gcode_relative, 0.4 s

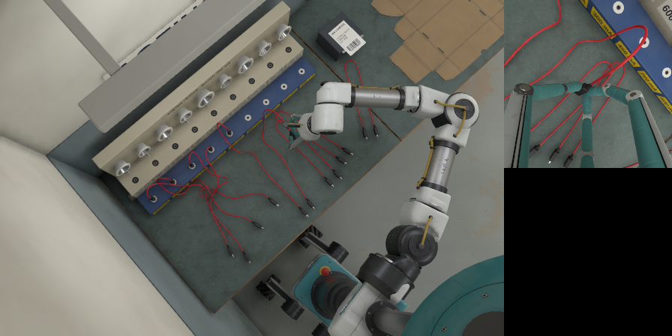R 524 -308 93, 27 5 -96, 18 -98 -1, 5, tips 0 -17 197, 0 3 198, -6 1 200. Base. Camera 381 68 1525, 12 -13 -98, -76 -64 0

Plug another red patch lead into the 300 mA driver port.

G91 G1 X84.3 Y16.2 Z10.2 A4.8 B-20.6 C7.3 S81.0
M100 (thumb) 0.0 10.8 -6.9
M100 (index) -10.3 -6.2 -13.0
M100 (middle) 11.2 -6.3 -13.5
